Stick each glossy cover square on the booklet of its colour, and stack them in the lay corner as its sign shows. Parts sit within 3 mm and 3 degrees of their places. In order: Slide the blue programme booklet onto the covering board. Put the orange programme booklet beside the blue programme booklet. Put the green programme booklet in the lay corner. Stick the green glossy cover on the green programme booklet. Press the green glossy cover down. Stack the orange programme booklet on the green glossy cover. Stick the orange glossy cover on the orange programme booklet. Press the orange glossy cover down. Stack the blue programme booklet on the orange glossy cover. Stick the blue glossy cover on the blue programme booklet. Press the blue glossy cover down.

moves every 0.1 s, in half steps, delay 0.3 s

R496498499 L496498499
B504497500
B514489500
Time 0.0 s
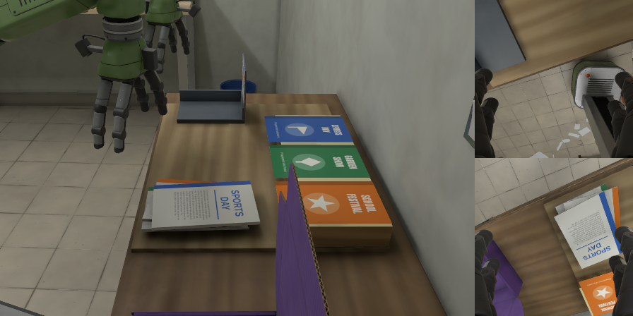C530 R456595440500600500534500594126t518426647i518574647m482574647r482426647e381552436 L456603548500600500466500406126t518574647i518426647m482426647r482574647e385566533

L499498496 B526479500
B534473500
B533474499
B525480499
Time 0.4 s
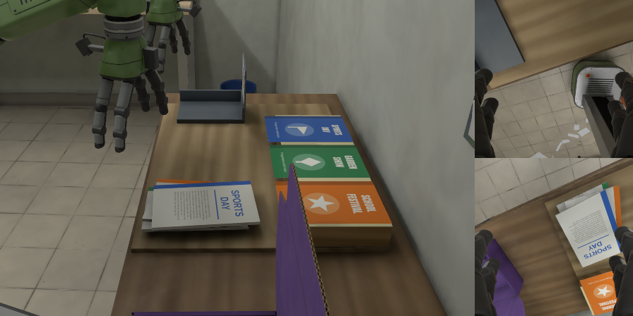C530 R457594439500600499534501594126t518426647i518574647m482574647r482426647e382552434 L458603546500600499466499406126t518574647i518426647m482426647r482574647e386566531

B512490499
hold
hold
hold
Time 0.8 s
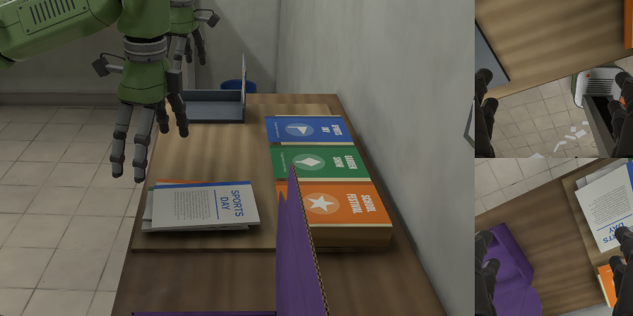C530 R468597420499600501534499594126t518426647i518574647m482574647r482426647e391552419 L469603528499600501465501406126t518574647i518426647m482426647r482574647e395566517

hold
hold
hold
hold
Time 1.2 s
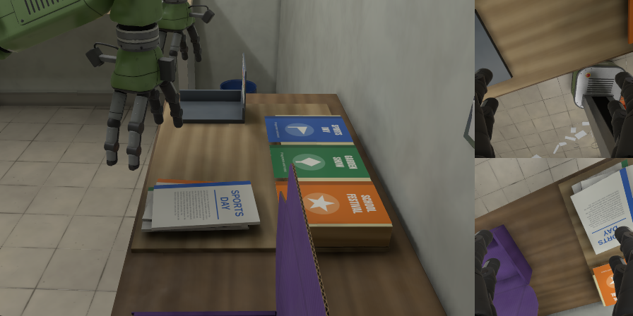C530 R464594426501600499534501594126t518426647i518574647m482574647r482426647e390552420 L465603533500600499466499406126t518574647i518426647m482426647r482574647e395566516

hold
hold
hold
R496498499 L498498500t500502499i500498499m500498499r500502499
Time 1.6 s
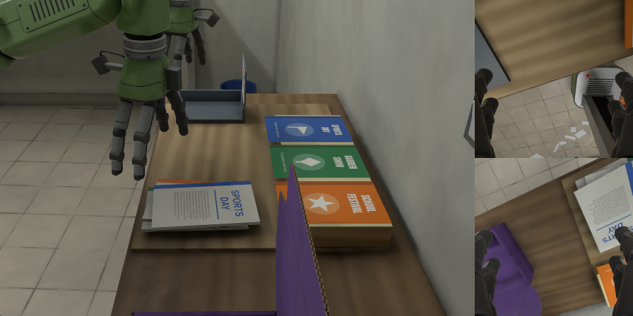C530 R467596422499600500534500594126t518426647i518574647m482574647r482426647e391552419 L468603529499600500465500406126t518574647i518426647m482426647r482574647e396566516

Lt500509496i500491496m500491496r500509496
Lt500518488i500481489m500481489r500519489
Lt500523484i500476485m500476485r500524485
Lt500520484i500480485m500480485r500520485
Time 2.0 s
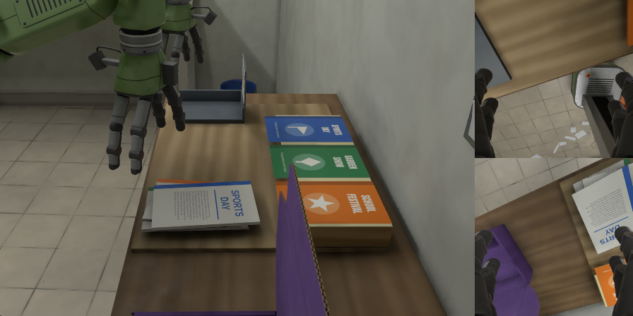C530 R466595424500600500534500594126t518426647i518574647m482574647r482426647e391552419 L467603531500600500466500406126t518575646i518425646m482425646r482575646e395566516

Lt500511490
R494498501 L494498501i500494495m500494495r500506495
Lt500500499
hold
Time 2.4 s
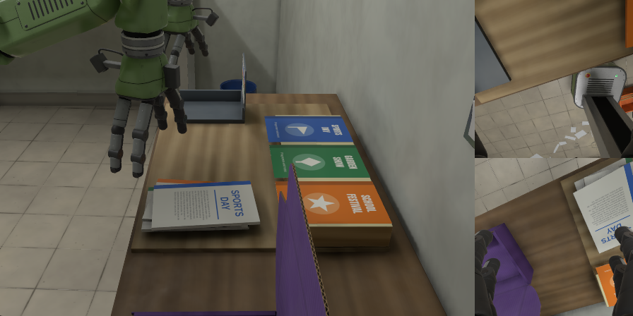C530 R466595423500600500534500594126t518426647i518574647m482574647r482426647e391552419 L467603530500600500466500406126t518600629i518402632m482402632r482598632e396566516

R495498491 L499500492500504500500t500495504i500508505m500508505r500492505
R486498484 L500502486500512500500t500489509i500513508m500513508r500487508
R472498469 L502506474500528500500t500497502i500504503m500504503r500496503
R459500451 L504512458500544500500t500489507i500515509m500515509r500485509
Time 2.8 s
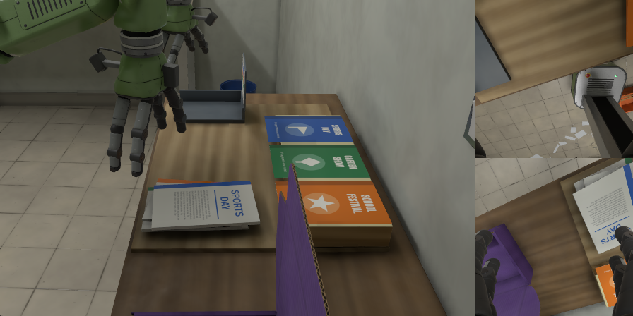C530 R466595423500600500534500594126t518426647i518574647m482574647r482426647e391552419 L467603531500600500465500406126t518601627i518398628m482398628r482602628e395566516

R448498431 L509518443500560498500t500497503i500503502m500503502r500497502
R436500415 L513524429500574498500t500497503i500502501m500502501r500498501
R436500413 L516526424500580500500t500502498i500501500m500501500r500499500
R441500422 L516528422500582500500t500499501i500500499m500500499r500500499e516518472
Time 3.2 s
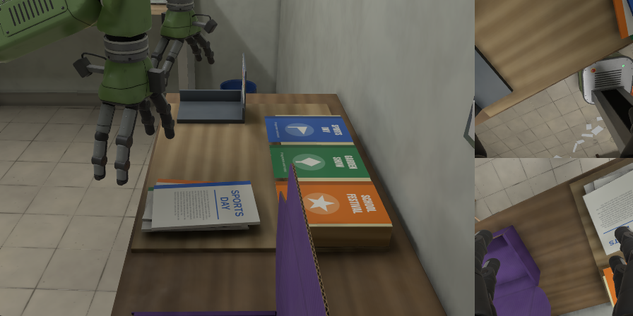C530 R460595416500600500534500594126t518426647i518574647m482574647r482426647e387553416 L468605525499600500444500417126t518591634i518410637m482410637r482590637e396568514

R455500438 L516530422500582500500e512510472
R468500461 L516532424500582498500e512506472
R481500479 L515534425498584498500i500499500m500499500r500501500e512506472
R491498493 L517536426498584500500e514512472
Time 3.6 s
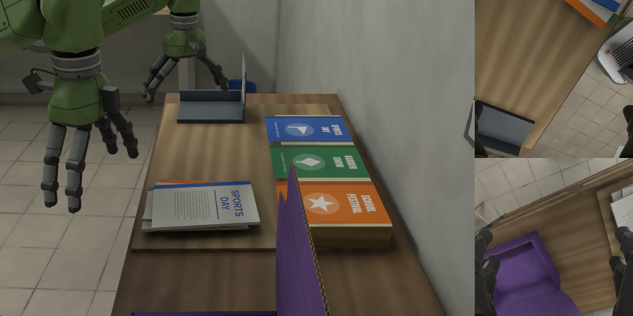C530 R448595399501600500534500594126t518426647i518574647m482574647r482426647e376556409 L472611509499600501408500461126t518590636i518412637m482412637r482588637e399573509

R496498497 L517538426500582500500
L516540424500582500500
L516542424498584498500
L516544424498584498500
